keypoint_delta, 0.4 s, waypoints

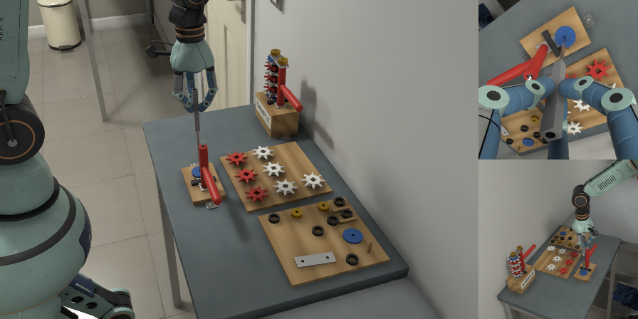R -99 560 929, 1 100 -9, 69 6 72, 7, tips 0 -13 146, 8 5 146, -11 6 147. Base. Camera 771, 0 61 79, 100 0 0

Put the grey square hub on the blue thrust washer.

R500541500505501506496500496t499512494i495497497m512488492 B500500500
